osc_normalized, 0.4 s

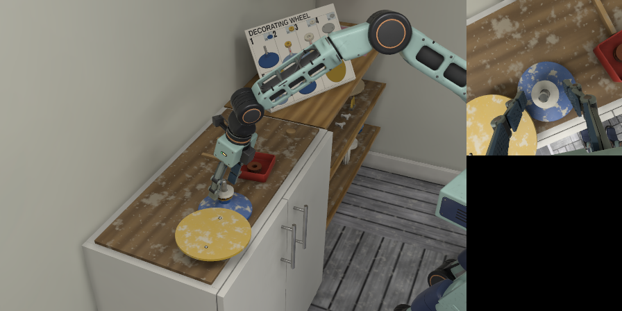R 567 424 102, 30 5 -95, 17 -99 1, 72. Camera -348 1213 1018, 61 -55 -56, -69 -72 -4

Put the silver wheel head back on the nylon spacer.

[-0.326, 0.076, 0.130, 0.015, -0.176, -0.028, -0.19]
